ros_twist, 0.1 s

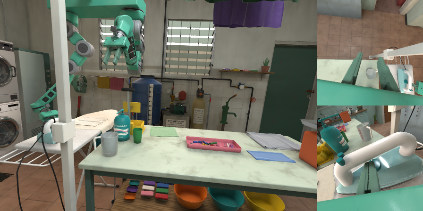R 118 -227 133, 18 90 -39, 98 -19 0, 0. L 321 254 535, 52 -5 -85, -10 -99 0, 40. Base. Camera 990 617 488, -97 -18 -18, -19 98 5

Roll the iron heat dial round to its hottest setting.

right_twist: {linear: {x: 0.072, y: 0.012, z: -0.001}, angular: {x: 0.00, y: 0.00, z: 0.00}}
right_gripper: {position: 0.000}
left_twist: {linear: {x: 0.000, y: 0.000, z: 0.000}, angular: {x: 0.00, y: 0.00, z: 0.00}}
left_gripper: {position: 0.040}
cmd_vel: {linear: {x: 0.000, y: 0.000}, angular: {z: 0.00}}
